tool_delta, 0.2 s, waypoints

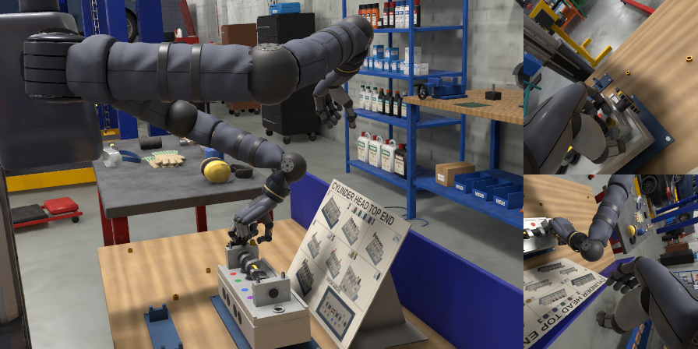R 161 218 1348, 32 92 23, -66 4 75, 44, tips 15 17 124, 21 76 126, 4 76 125, -12 77 122, -27 78 110. L -52 529 1447, 0 100 1, 99 0 14, 14, tips 20 -27 107, 18 -66 108, 6 -45 66, -10 -42 58, -22 -41 53. Base. Camera 1452, -1 23 97, 100 5 0

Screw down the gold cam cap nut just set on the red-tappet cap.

R500500500500500500499t500500500i500501500m500501500r500499500l500500500 L500500498500500499499t498498500i500497500m500501507r500502505l501502504 B500500500
